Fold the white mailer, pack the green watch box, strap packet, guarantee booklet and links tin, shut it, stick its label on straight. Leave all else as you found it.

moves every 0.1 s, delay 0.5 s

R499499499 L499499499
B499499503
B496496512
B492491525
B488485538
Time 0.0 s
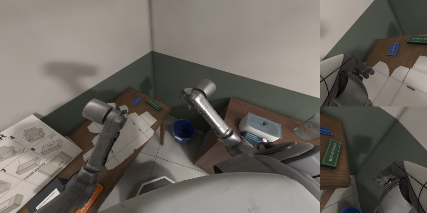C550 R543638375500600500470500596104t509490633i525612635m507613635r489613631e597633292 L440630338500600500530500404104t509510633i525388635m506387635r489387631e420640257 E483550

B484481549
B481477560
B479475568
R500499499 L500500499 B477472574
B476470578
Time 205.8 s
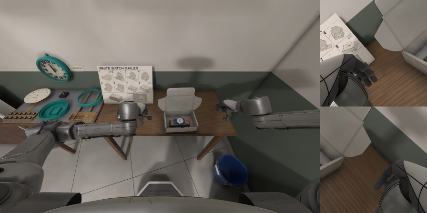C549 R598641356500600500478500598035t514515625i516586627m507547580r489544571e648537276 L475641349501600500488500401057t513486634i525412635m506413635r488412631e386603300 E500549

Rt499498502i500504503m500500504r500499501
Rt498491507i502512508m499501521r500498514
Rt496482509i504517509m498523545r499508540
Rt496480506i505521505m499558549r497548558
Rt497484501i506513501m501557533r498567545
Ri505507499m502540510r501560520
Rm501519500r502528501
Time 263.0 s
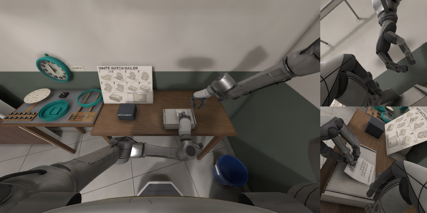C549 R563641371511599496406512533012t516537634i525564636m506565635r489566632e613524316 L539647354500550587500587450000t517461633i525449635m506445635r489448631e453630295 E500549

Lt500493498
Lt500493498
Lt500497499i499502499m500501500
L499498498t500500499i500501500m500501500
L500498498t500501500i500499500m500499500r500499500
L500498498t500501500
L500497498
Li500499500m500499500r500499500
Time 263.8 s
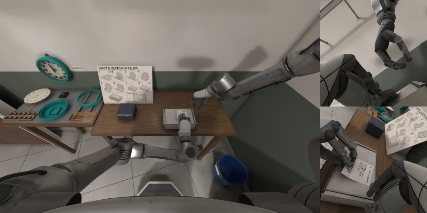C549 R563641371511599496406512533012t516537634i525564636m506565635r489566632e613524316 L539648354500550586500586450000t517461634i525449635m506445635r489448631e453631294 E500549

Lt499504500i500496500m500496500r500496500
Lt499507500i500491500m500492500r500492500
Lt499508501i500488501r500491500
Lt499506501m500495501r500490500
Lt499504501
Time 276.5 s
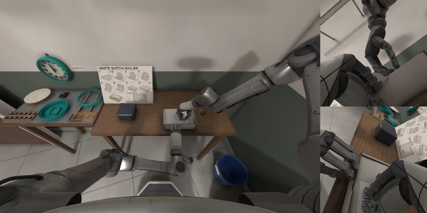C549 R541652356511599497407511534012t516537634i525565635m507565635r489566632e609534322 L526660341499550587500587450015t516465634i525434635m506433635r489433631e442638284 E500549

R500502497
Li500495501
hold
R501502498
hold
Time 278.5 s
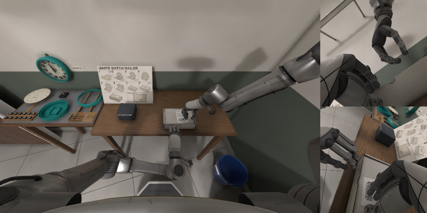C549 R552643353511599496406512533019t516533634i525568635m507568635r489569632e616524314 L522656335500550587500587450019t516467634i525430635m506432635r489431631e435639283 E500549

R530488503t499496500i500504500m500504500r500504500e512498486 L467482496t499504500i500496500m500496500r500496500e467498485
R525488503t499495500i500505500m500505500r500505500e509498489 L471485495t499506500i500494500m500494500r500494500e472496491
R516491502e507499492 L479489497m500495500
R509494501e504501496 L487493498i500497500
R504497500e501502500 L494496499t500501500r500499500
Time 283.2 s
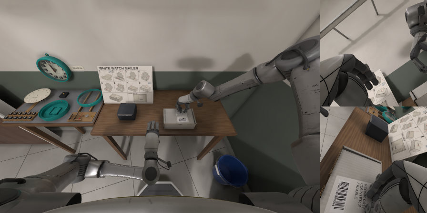C549 R541651371511599497407511534011t516536635i525562635m506564635r489566632e605538325 L494640331499550587500587450040t514477634i525421636m507422636r489420631e407635278 E500549

R520483494t500498500i499499499m500501499r500502500
R525484492t500497500i499499499m500501499r500503500
R529485492i500499499
R531485492t499496499i500502499m500503499r500504500
R531485492t500498500i500501500m500501500r500502500
R531486492t499495500i500504500m500504500r500504500
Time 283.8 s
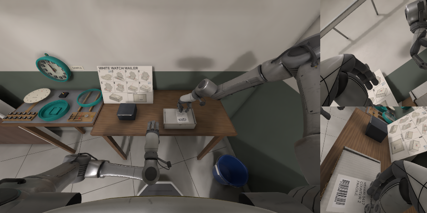C549 R545647370511599496407512534018t516535635i525570637m506568637r489567632e609533321 L494640330500550587500587450040t514477634i525421636m507422636r489420631e407635277 E500549

R531486492t500498500i500502500m500502500r500502500e521498481
R531486492t499495500i500505500m500505500r500505500e522500479
R530487492t500499500i500502500m500502500r500501500e522502478
R526488493t499496500i500505500m500504500r500504500e519503480
R520490495t499496500i500504500m500504500r500504500e514506486
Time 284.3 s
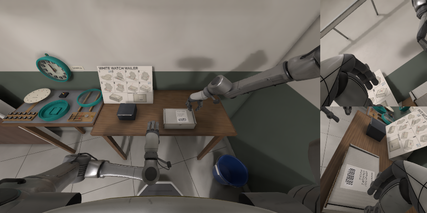C549 R559640367511599497407512534023t515531634i525570635m506570635r489571632e618528314 L494640330500550587500587450040t514477634i525421636m507422636r489420631e407635277 E500549

R513493496i500504500m500504500e509505491
R507495497e504503496
Re501501499
hold
hold
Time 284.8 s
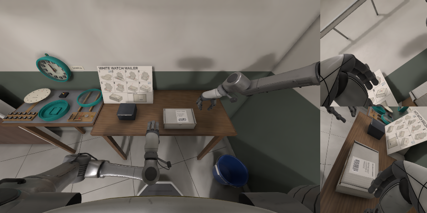C549 R574634363511599497407512534032t515527634i525575636m506575635r489575632e630528302 L494640330499550587500587450040t514477634i525421636m507422636r489420631e407635277 E500549

hold
hold
hold
hold
hold
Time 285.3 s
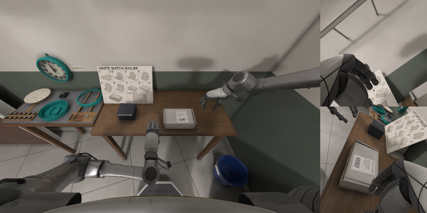C549 R578632362511599496407512534039t514523634i525579636m507579636r489579632e633528299 L494640330499550587500587450040t514477634i525421636m507422636r489420631e407635277 E500549

hold
hold
hold
hold
hold
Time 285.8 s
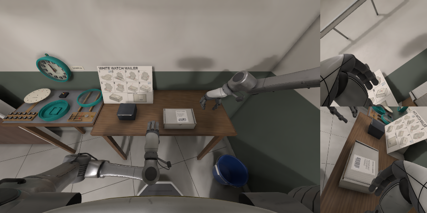C549 R578632362511599496407512534039t514523634i525579636m507579636r489579632e633528299 L494640330499550587500587450040t514477634i525421636m507422636r489420631e407635277 E500549

done
